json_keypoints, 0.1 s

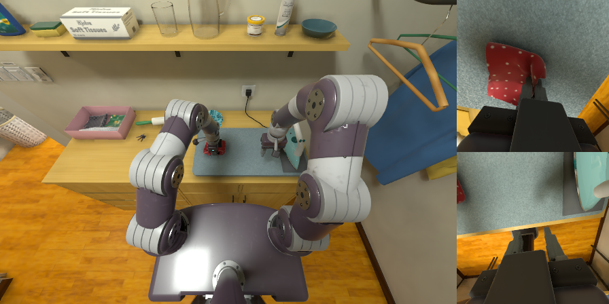R 392 -187 1071, 0 0 -100, 3 -100 0, 46. L 487 80 927, 4 1 -100, -100 0 -4, 8. Base. Head 0 57. Camera 11 -1 1674, 54 0 -84, 0 -100 0
{"right": {"points": [391.3, -186.8, 1190.8, 390.9, -154.3, 1070.6, 392.7, -220.3, 1070.9]}, "left": {"points": [482.4, 79.4, 1046.7, 473.3, 80.0, 926.2, 501.5, 80.1, 927.4]}, "base": [0.0, 0.0, 0.000], "head": [0.001, 1.000]}

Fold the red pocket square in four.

{"right": {"points": [392.4, -186.7, 1190.6, 391.9, -154.3, 1070.4, 393.6, -220.3, 1070.8]}, "left": {"points": [484.2, 81.5, 1049.8, 476.8, 81.0, 929.4, 502.0, 81.0, 930.5]}, "base": [0.0, 0.1, 0.000]}
